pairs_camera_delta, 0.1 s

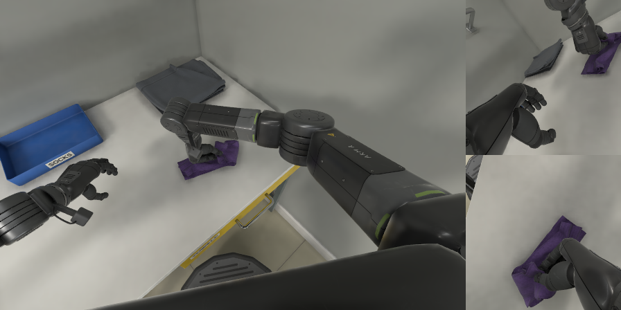R -54 1 718, 70 10 71, -59 63 50, 1, tips 16 35 126, 17 52 126, 2 49 126, -12 47 122, -27 49 109. L -347 79 602, 4 32 95, -16 94 -31, 48, tips 15 -15 125, 21 -79 125, 4 -78 125, -13 -79 121, -27 -81 109. Base. Head -10 56. Camera 1433, 0 -55 -83

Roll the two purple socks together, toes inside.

R: position x=-1 y=-1 z=-3 rotation rx=-0.5 ry=-0.8 rz=+0.5 grip=-1 thumb thumb_x=+1 thumb_y=+29 thumb_z=-11 index index_x=+2 index_y=-15 index_z=-6 middle middle_x=+2 middle_y=-7 middle_z=-4 ring ring_x=+0 ring_y=+0 ring_z=-1 little little_x=+0 little_y=+1 little_z=+0 | L: position x=+0 y=+0 z=+0 thumb thumb_x=+0 thumb_y=+0 thumb_z=+0 index index_x=+0 index_y=+0 index_z=-1 middle middle_x=+0 middle_y=+1 middle_z=+0 ring ring_x=+0 ring_y=+0 ring_z=+0 little little_x=+0 little_y=+0 little_z=+0 | base forward=+0 left=+0 turn_left=+0.0
